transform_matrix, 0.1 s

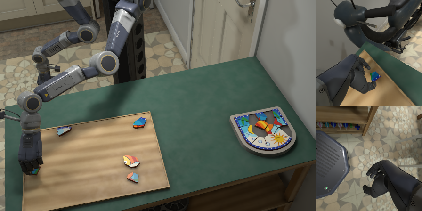R 171 -295 544, -56 0 -83, 83 0 -56, 32, tips 15 23 124, 21 70 125, 4 70 125, -12 70 122, -28 73 109. L 745 162 866, 0 -1 -100, -89 -46 0, 26, tips 15 -19 124, 16 -75 125, 6 -43 74, -10 -40 66, -21 -39 59. Base. Camera 1174 929 1984, -59 -34 -74, -49 87 -2
right matrix: 0.002 0.826 -0.563 0.171 1.000 -0.003 -0.001 -0.295 -0.003 -0.563 -0.826 0.544; gripper: 0.032; thumb: 0.015 0.023 0.124; index: 0.021 0.070 0.125; middle: 0.004 0.070 0.125; ring: -0.012 0.070 0.122; little: -0.028 0.073 0.109
left matrix: 0.459 -0.889 0.002 0.745 -0.888 -0.459 -0.009 0.162 0.009 0.002 -1.000 0.866; gripper: 0.026; thumb: 0.015 -0.019 0.124; index: 0.016 -0.075 0.125; middle: 0.006 -0.043 0.074; ring: -0.010 -0.040 0.066; little: -0.021 -0.039 0.059
base: 0.000 0.000 0.000

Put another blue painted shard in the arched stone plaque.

right matrix: 0.002 0.827 -0.563 0.171 1.000 -0.004 -0.002 -0.295 -0.004 -0.563 -0.827 0.544; gripper: 0.031; little: -0.028 0.072 0.109
left matrix: 0.459 -0.889 -0.004 0.745 -0.889 -0.459 -0.001 0.162 -0.001 0.004 -1.000 0.855; gripper: 0.025; thumb: 0.015 -0.018 0.124; middle: 0.007 -0.043 0.074
